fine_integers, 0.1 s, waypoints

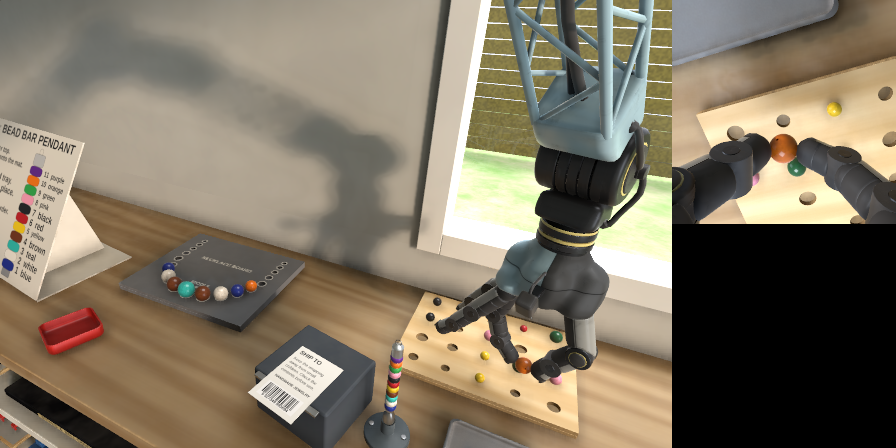R 773 -326 81, 0 0 -100, 29 96 0, 17, tips 0 -22 176, 30 111 168, 0 19 178, -30 111 168. Camera 277 -290 480, 79 42 -44, 48 -88 3
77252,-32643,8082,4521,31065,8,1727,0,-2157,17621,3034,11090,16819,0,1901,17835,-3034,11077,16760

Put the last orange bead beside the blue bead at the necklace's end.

77251,-32631,8089,4382,31128,148,333,0,-1858,17601,3034,11632,16325,0,1440,17693,-3034,11055,16778
